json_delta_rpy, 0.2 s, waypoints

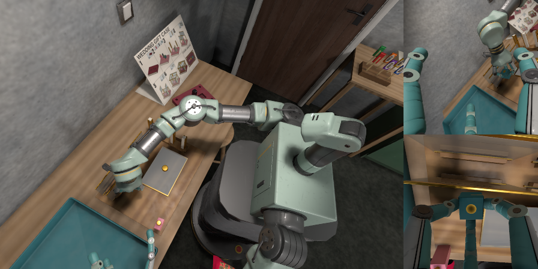R 562 125 79, 12 -2 -99, -61 -79 -6, 33, tips 0 -28 146, 26 15 146, -14 8 146. L 458 339 321, 68 -73 -7, -73 -68 -10, 142, tips 0 82 147, 71 -41 147, -71 -41 147. Camera 332 302 928, 1 -50 -86, -96 -24 13

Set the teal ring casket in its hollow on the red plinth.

{"right": {"position": {"x": -31.9, "y": -120.9, "z": 80.0}, "rotation": {"roll": -0.1, "pitch": 0.7, "yaw": 12.3}, "grip": 0.13, "thumb": {"thumb_x": 0.0, "thumb_y": 8.4, "thumb_z": -2.9}, "index": {"index_x": -9.6, "index_y": -8.6, "index_z": -4.2}, "middle": {"middle_x": 5.6, "middle_y": -3.6, "middle_z": -2.2}}, "left": {"position": {"x": -0.2, "y": -0.9, "z": 0.4}, "rotation": {"roll": 0.1, "pitch": 0.0, "yaw": 0.0}}}
